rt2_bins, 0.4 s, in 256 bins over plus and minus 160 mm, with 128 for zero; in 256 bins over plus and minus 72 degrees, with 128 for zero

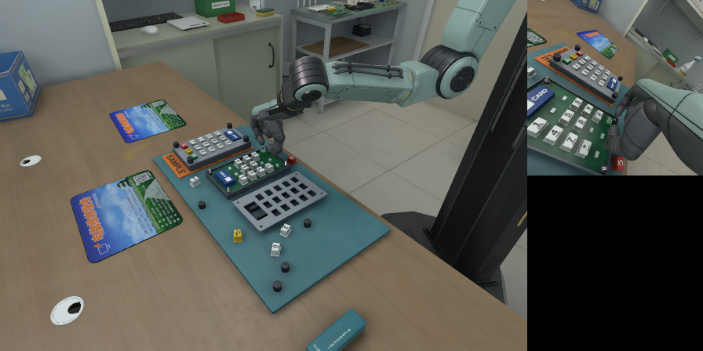R 594 -13 45, 2 -2 -100, 44 -90 3, 11, tips 22 35 129, 23 76 131, 8 53 85, -13 49 75. Base. Camera 656 705 522, -6 -78 -62, -100 9 -2

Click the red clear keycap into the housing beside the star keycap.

0 82 146 122 130 130 149 234 129 129 127 128 128 128 128 128 130 128 128 130 128 128 128
